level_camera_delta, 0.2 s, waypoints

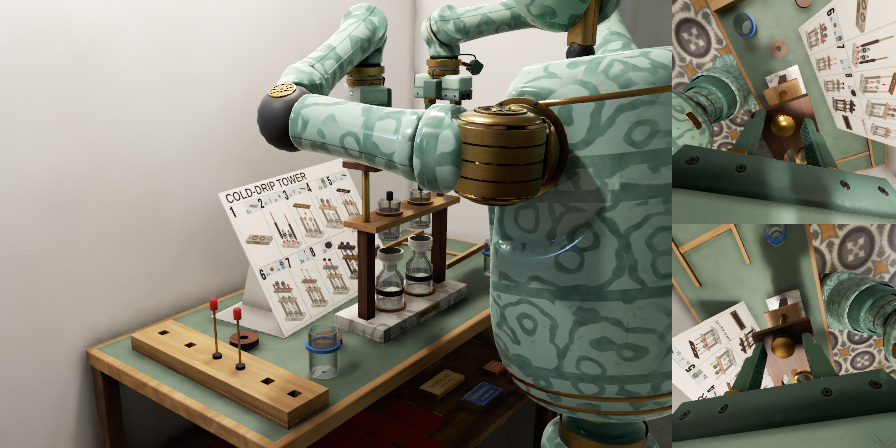R 213 214 1404, 0 100 0, 70 0 -71, 46. L 48 216 1215, 0 100 1, -26 0 97, 46. Base. Camera 564, 0 27 96, 100 2 0

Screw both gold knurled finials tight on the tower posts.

R500501500500461500500 L500500501500462500500 B500500500
